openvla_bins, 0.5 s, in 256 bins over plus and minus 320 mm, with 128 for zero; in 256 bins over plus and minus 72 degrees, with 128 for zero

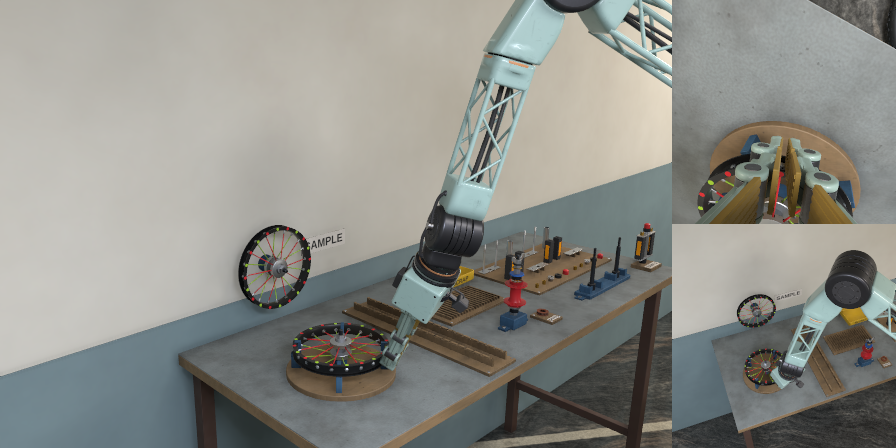R 118 281 1417, -29 79 54, -49 36 -80, 5. Base. Camera 733, 0 -96 -28

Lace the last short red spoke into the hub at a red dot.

128 128 128 128 128 128 30 128 128 128
